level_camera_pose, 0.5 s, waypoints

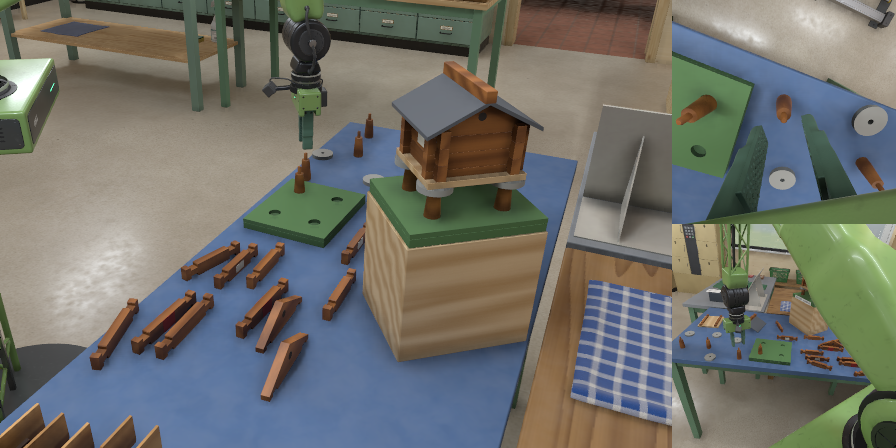R -56 590 1412, -1 100 0, -21 0 98, 37. Base. Camera 676, 1 49 87, 100 -2 0
R486647603499600500479500598037 B500500500

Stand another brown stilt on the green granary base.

R486666603500600500479500598037
